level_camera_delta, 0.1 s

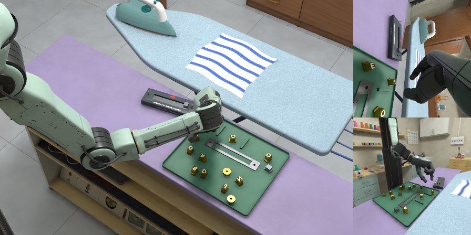R 129 1300 1126, 49 81 34, -46 -9 88, 14, tips 20 32 149, 20 80 150, 8 52 89, -13 49 80. Camera 1408, -1 76 65, 100 1 0

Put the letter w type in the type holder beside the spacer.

R494504469496482500499t501500500i500500500m500500500r500500500
